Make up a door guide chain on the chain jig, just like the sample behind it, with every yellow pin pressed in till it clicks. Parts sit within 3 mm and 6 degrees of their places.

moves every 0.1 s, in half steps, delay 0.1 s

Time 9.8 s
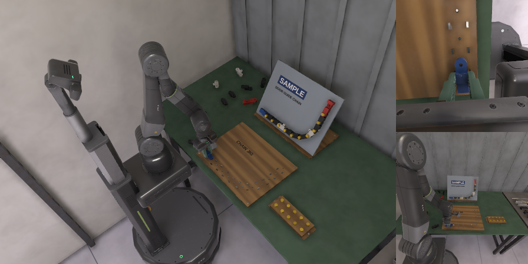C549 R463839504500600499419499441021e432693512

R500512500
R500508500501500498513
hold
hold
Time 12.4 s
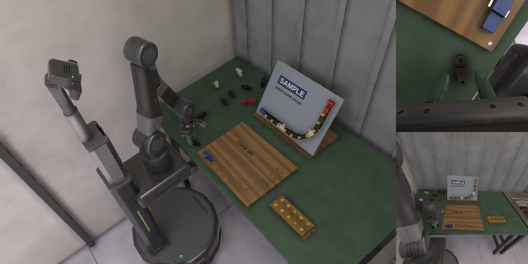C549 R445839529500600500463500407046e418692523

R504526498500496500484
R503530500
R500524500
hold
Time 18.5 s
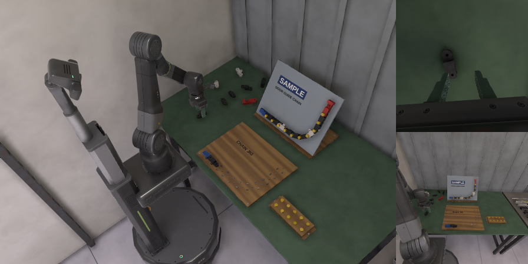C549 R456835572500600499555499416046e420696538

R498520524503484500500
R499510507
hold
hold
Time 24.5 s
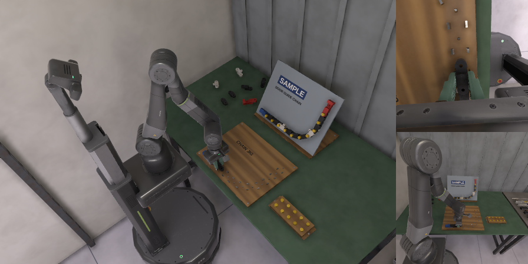C549 R476838486500600500419500442021e440696503

R498512499
R498514499
R500510500
R500508500
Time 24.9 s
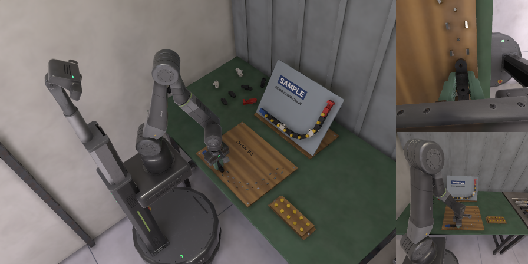C549 R476841486500600500419500442021e443697502

R499504502500500500513
R499502502
hold
hold
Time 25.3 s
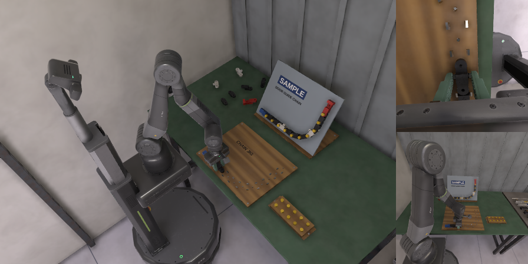C549 R476842486500600500419500442034e444697502

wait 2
R499488502
R499476502500500500523
R501462508
R505458522
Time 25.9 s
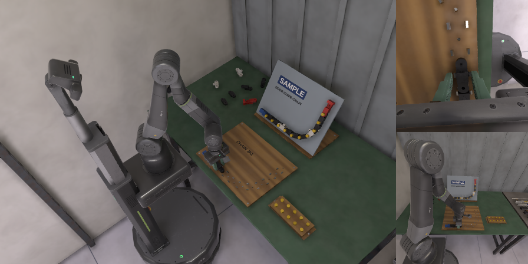C549 R476839486500600500419500442034e441696503

R509468548
R516484574
R523496602500502500500
R528500618
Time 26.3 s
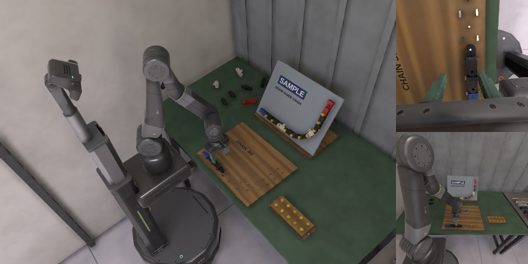C549 R478833495500600500419500442057e434694507

R528500627502504501500
R528498630
R530500631501504498500
R530500631501506498500
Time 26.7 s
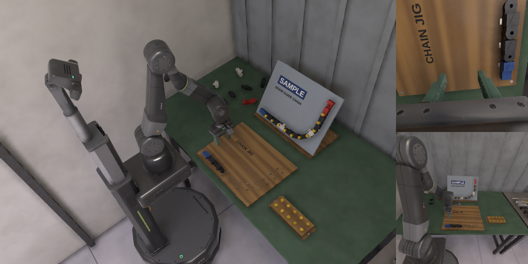C549 R484833521500600499417499444057e436695518

R530500631502506501500
R530500631502506501500
R530500631503506500500
R530500631503508500500
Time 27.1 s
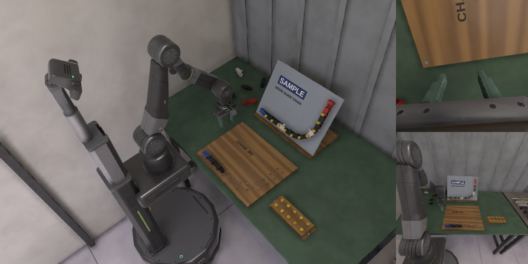C549 R490833549500600499415499447057e439699532

R531500630503508500500
R531500630501508498500
R530500628501508498500
R528500630503506500500
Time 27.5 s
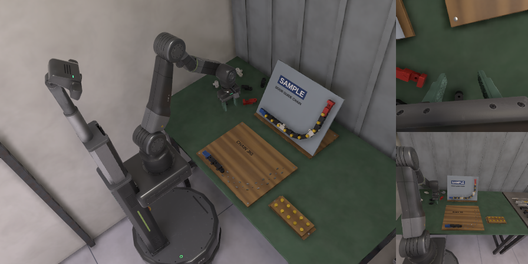C549 R496833577500600499412500452057e442706545

R530500628502506501500
R530498628500506500500
R530498628501506498500
R530498628503504500500
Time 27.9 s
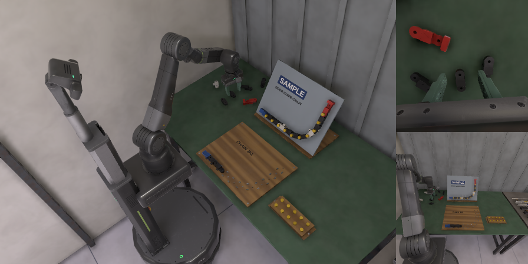C549 R503833605500600499410499456057e446717560

R531500627503504500500
R529500625
R529500623501504498500
R527504616
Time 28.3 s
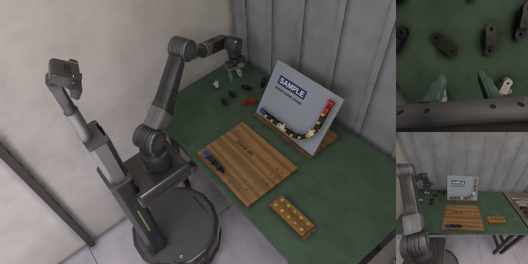C549 R509833633500600500409500459057e450732575

R523516593
R515524568
R509522539
R506516518
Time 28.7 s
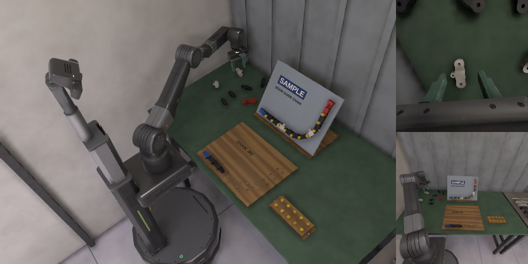C549 R514837655500600499408500460057e453756588

R502508504
hold
R500498497
hold
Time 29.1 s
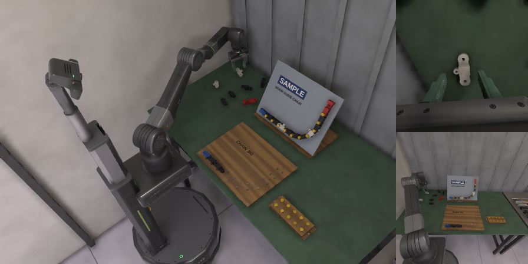C549 R514839656500600500408500460057e453758589

hold
hold
R500498494500502500500
R501496493
hold
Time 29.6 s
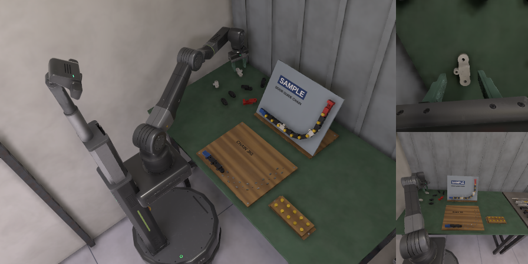C549 R514839656500600500408500461057e454758589

hold
hold
R500512497
R501526496500498500483
R501530496
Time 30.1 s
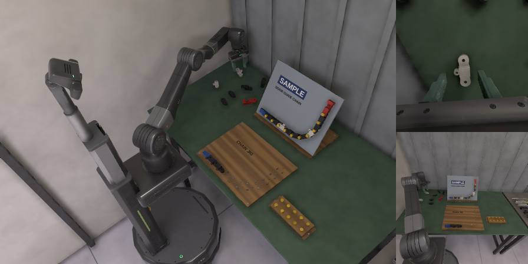C549 R514840656500600500408500461057e454759589

R500522497
R498512496
hold
hold
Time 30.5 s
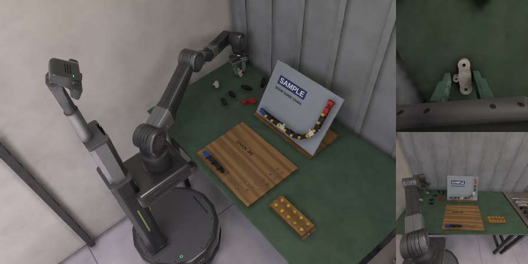C549 R514845655500600500408500460040e454760589

R500496497502500501483
hold
hold
hold
